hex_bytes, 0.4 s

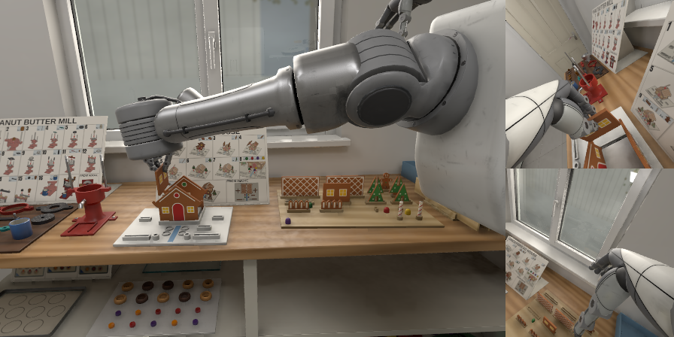R 386 -114 922, -30 94 13, -20 -19 96, 104, tips 9 -10 133, 25 112 135, 7 113 135, -11 113 131. L -298 251 911, -5 100 7, 100 5 3, 2, tips 17 -41 135, 27 -58 136, 7 -59 135, -11 -47 60. Base. Camera 1281, -1 27 96, 100 2 0

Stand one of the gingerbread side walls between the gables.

8008008008008008000008008008008008008008008008008008008007D38058768058067DFFFF8007FE7F4800800800800800800800800800800800800
